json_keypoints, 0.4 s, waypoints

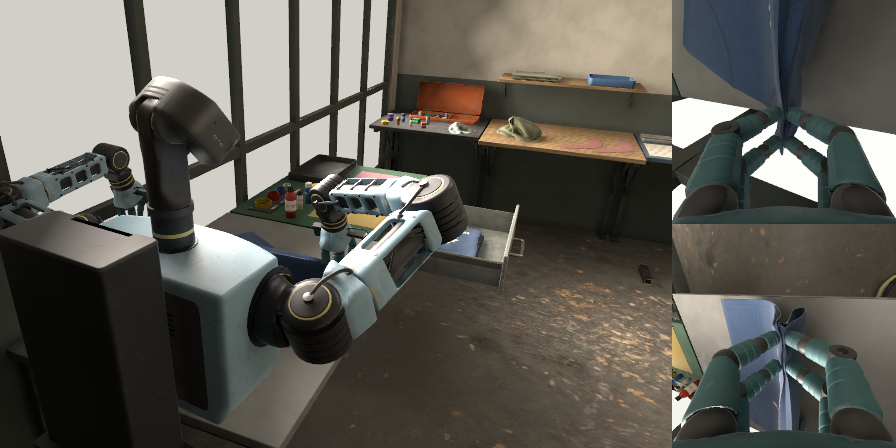R 525 -49 922, 35 2 -94, -93 -8 -35, 2, tips 18 -10 129, 19 8 128, -19 9 128, -19 -10 129. L 472 548 921, 35 3 -94, -93 -9 -35, 2, tips 18 9 128, 19 -9 129, -19 -10 130, -19 8 129. Base. Camera -461 -528 1512, 82 41 -40, 46 -89 3
{"right": {"points": [483.1, -52.0, 1034.4, 535.5, -48.3, 925.9, 515.0, -50.1, 918.2], "thumb": [18.4, -10.4, 129.0], "index": [18.6, 7.7, 128.0], "middle": [-18.6, 8.6, 128.4], "ring": [-18.6, -9.7, 129.2]}, "left": {"points": [430.4, 544.3, 1033.6, 462.1, 547.2, 917.4, 482.3, 549.1, 925.0], "thumb": [18.4, 8.9, 128.4], "index": [18.6, -9.0, 129.2], "middle": [-18.6, -9.6, 129.6], "ring": [-18.6, 7.9, 128.6]}, "base": [0.0, 0.0, 0.000]}

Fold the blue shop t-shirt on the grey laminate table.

{"right": {"points": [451.4, -54.6, 1008.2, 505.3, -50.8, 900.5, 486.8, -52.3, 893.1], "thumb": [18.5, 13.9, 114.8], "index": [18.6, -24.5, 103.4], "middle": [-18.6, -25.4, 102.8], "ring": [-18.6, 25.7, 102.8]}, "left": {"points": [398.3, 541.2, 1007.6, 433.5, 544.5, 892.5, 452.0, 546.2, 899.9], "thumb": [18.4, -14.5, 114.0], "index": [18.6, 26.5, 102.9], "middle": [-18.6, 26.8, 102.2], "ring": [-18.6, -26.3, 102.9]}}
